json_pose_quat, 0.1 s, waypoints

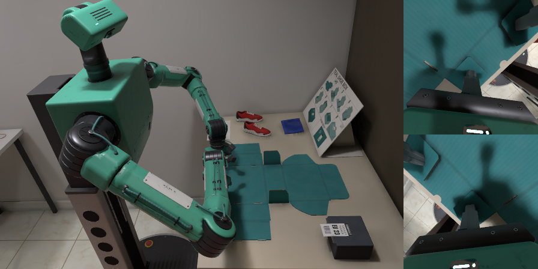R 369 70 22, -2 17 -99, 82 -56 -11, 0. L 367 217 22, 0 -18 -98, -81 -57 11, 0. Base. Camera 497 -858 940, -15 82 -55, 99 9 -12
{"right": {"position": [0.369, 0.070, 0.022], "rotation": [0.078, -0.882, -0.464, -0.032], "gripper": 0.000}, "left": {"position": [0.367, 0.217, 0.022], "rotation": [0.079, 0.886, -0.456, 0.038], "gripper": 0.000}, "base": [0.000, 0.000, 0.000]}

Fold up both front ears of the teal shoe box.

{"right": {"position": [0.369, 0.070, 0.019], "rotation": [0.084, -0.881, -0.464, -0.035]}, "left": {"position": [0.366, 0.217, 0.021], "rotation": [0.085, 0.885, -0.456, 0.041]}}
